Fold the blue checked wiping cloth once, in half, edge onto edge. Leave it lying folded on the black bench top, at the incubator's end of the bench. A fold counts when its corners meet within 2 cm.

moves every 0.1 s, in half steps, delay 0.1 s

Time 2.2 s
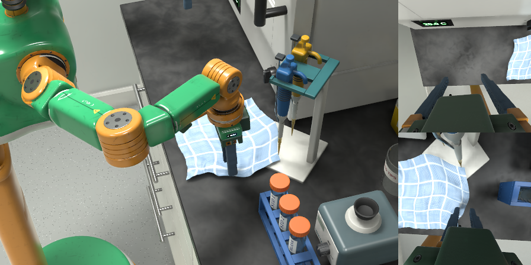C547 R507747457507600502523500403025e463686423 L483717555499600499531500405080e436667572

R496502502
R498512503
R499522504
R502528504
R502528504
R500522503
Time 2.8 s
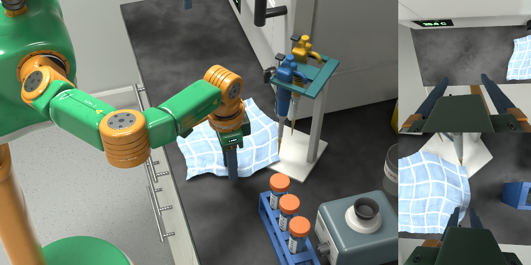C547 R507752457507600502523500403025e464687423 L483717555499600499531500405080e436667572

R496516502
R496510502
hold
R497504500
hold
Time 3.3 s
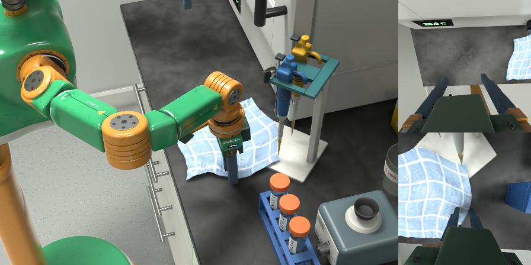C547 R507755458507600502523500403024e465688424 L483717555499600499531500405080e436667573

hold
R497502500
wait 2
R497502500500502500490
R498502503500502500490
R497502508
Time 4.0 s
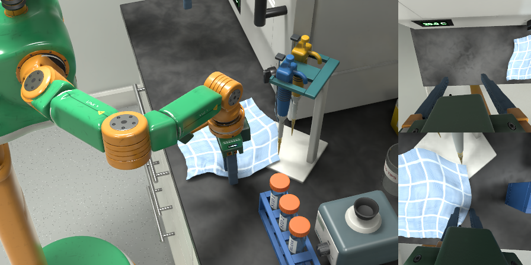C547 R507755458507600502522501403021e464688424 L483717555499600499531500405080e436667572

R495502509498498499497
R494502511498500499493
R496502512500500500495
R497502510
hold
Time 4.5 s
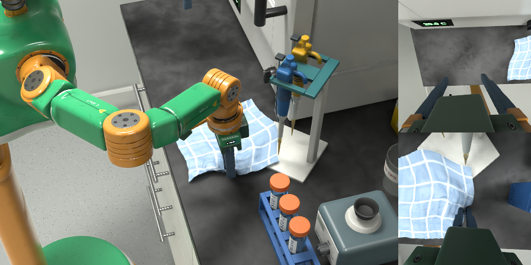C547 R507755460507600501522500403008e465688425 L483717555499600499531500405080e436667572

R498502503
hold
hold
R496496505
R494486511
R493472522498500499500
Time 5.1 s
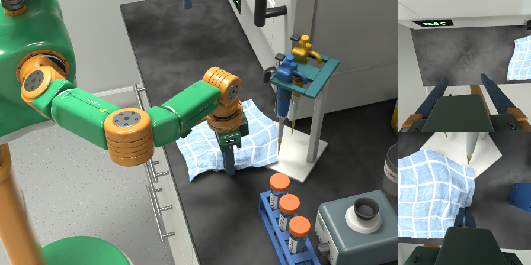C547 R507754461507600502523500403003e466688425 L483717555499600499531500405080e436667572

R490460533496500499495
R486456545494500498500
R484456551493500500500
R483466558490500500500
R482476562488500499500
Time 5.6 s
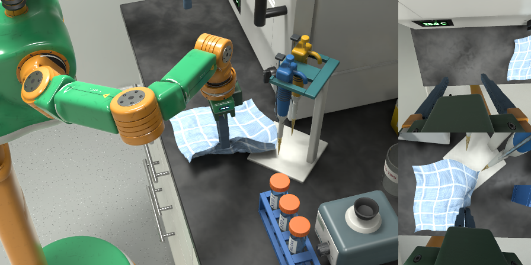C547 R504744471508600496523495403003e469682431 L483717555499600500531500405080e436667572

R483486565488500496500e522470567
R482492567488500496500e520474573
R480502565487500497500e520484579
R481512564487500497500e518494582
R483518565487500497500e513500588
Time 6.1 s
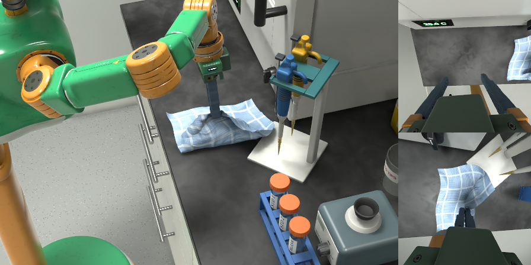C547 R500742488511598483522481404003e474675449 L483717555499600500531500405080e436666572

R484520563488500496500
R485526556492500497500
R487532546
R491526531500500500500
R494516518
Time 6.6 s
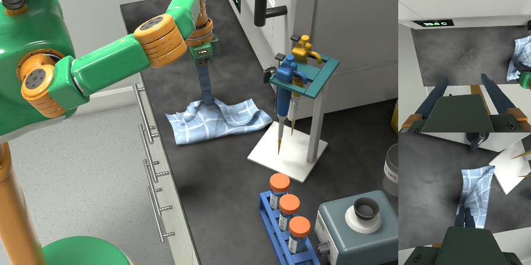C547 R497748503513596474521472406003e476677469 L483717555499600499531500405080e436666572

R497508508
hold
hold
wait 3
R498500496
hold
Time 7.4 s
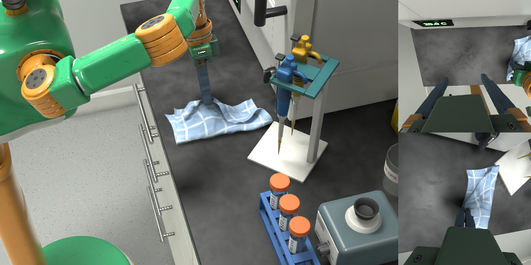C547 R497750505513596475521472406003e477679472 L483717555499600499531500405080e436666573

R498500496
hold
R498500499
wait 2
R494502498
R490502497
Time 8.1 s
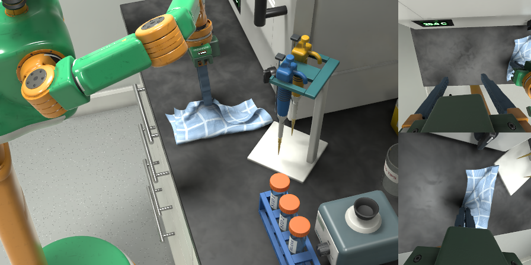C547 R497750504513596475521472406003e477679471 L483717555499600499531500405080e436666573

R487502497
R487502497500500500530
R491502498
hold
hold
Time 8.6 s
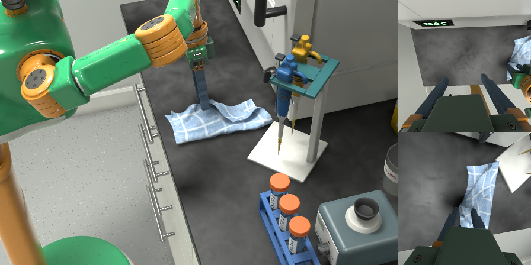C547 R495751504513596475521472406032e477678471 L483717555499600499531500405080e436666573

hold
R496488502
R495476506502500501500
R498462503510498503500
R500456500518498503500
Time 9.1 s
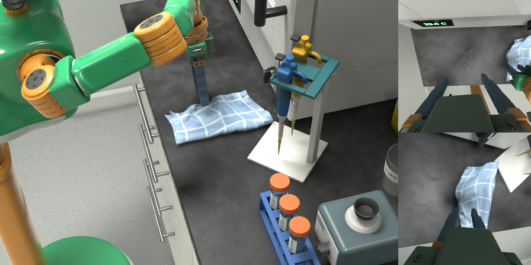C547 R494747505512596476522474406033e476678471 L483717555499600499531500405080e436666573

R501466496518500503500
R502480494515500504500
R501492496
hold
hold
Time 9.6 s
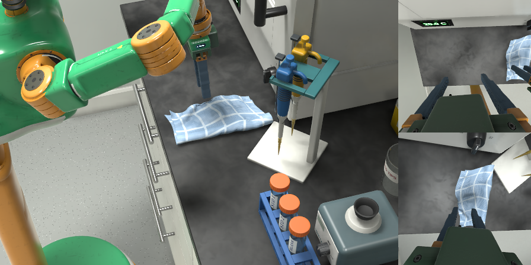C547 R495741504510599488523486404033e476675462 L483717555499600499531500405080e436667573

hold
hold
R495492496500500500503
R492482494500500500509
R486466492
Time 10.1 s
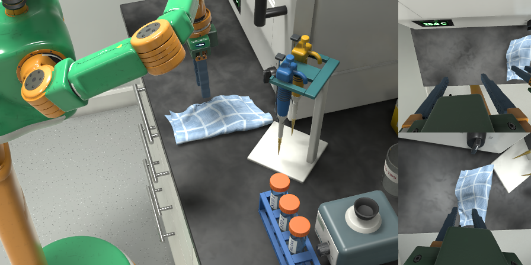C547 R495740504510599488523486404041e476675462 L483717555499600499531500405080e436666573

R483454489500500500506e486474492
R481446488
R480448487500500500503
R485462491
R489478494
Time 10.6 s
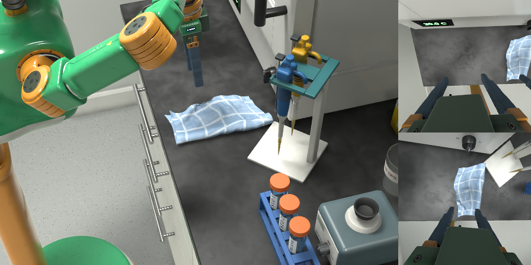C547 R491728502510599488523486404050e472669459 L483717555499600499531500405080e436666573

R494490498
hold
R498500499
hold
hold
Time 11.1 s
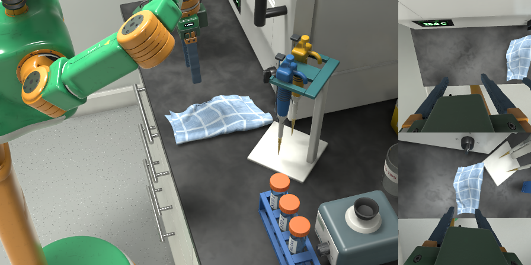C547 R490726501510599488523486404050e472667459 L483717555499600499531500405080e436667573

hold
hold
hold
hold
hold
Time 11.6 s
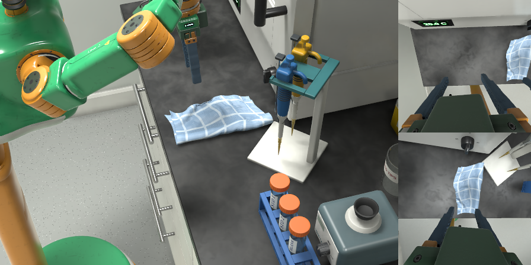C547 R490726501510599488523486404050e472667459 L483717555499600499531500405080e436667573

done
